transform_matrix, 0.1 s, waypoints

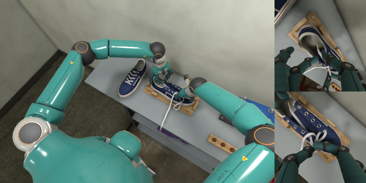R 522 -78 874, 16 20 -97, 70 -71 -4, 14, tips 0 -17 146, 12 -8 134, -12 37 146. L 547 52 902, 4 -17 -98, 76 -64 14, 37, tips 0 13 146, 12 -72 146, -12 -11 147. Base. Camera 144 -131 1693, 31 31 -90, 54 -84 -10
right matrix: 0.698 0.699 0.155 0.522 0.670 -0.714 0.204 -0.078 0.253 -0.038 -0.967 0.874; gripper: 0.014; thumb: 0.000 -0.017 0.146; index: 0.012 -0.008 0.134; middle: -0.012 0.037 0.146
left matrix: 0.651 0.758 0.037 0.547 0.752 -0.637 -0.169 0.052 -0.105 0.138 -0.985 0.902; gripper: 0.037; thumb: 0.000 0.013 0.146; index: 0.012 -0.072 0.146; middle: -0.012 -0.011 0.147
base: 0.000 0.000 0.000

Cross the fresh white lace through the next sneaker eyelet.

right matrix: 0.702 0.694 0.160 0.522 0.662 -0.718 0.215 -0.078 0.264 -0.045 -0.963 0.874; thumb: 0.000 -0.016 0.146; index: 0.012 -0.008 0.133; middle: -0.012 0.038 0.146
left matrix: 0.802 0.591 0.093 0.549 0.598 -0.787 -0.153 0.056 -0.017 0.178 -0.984 0.899; gripper: 0.038; index: 0.012 -0.073 0.146; middle: -0.012 -0.012 0.146
